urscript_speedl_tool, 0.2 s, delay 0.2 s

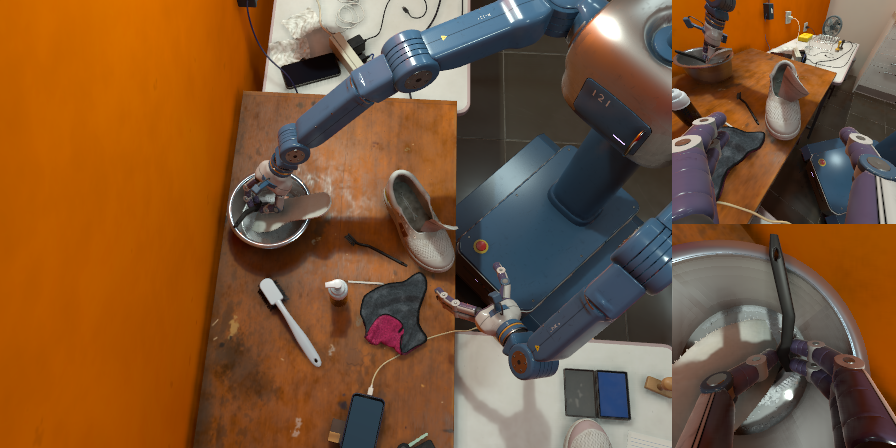R -234 1525 636, -44 86 -26, -75 -19 63, 11, tips 0 -14 144, 12 14 146, -12 13 146. L 250 1409 401, -39 47 80, 90 0 44, 125, tips 0 71 146, 12 -71 147, -12 -70 147. Camera 1576, -3 93 36, 100 3 0

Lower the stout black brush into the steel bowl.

speedl(in_tool([0.002, 0.005, -0.020, 0.00, 0.00, 0.00]), a=5) # right
rq_move(255) # right
set_thumb([0.000, -0.015, 0.010]) # right
set_index([0.000, 0.014, 0.005]) # right
set_middle([0.000, 0.014, 0.009]) # right
speedl(in_tool([0.000, 0.000, 0.000, 0.00, 0.00, 0.00]), a=5) # left
rq_move(4) # left
set_thumb([0.000, 0.000, 0.000]) # left
set_index([0.000, 0.000, 0.000]) # left
set_middle([0.000, 0.000, 0.000]) # left
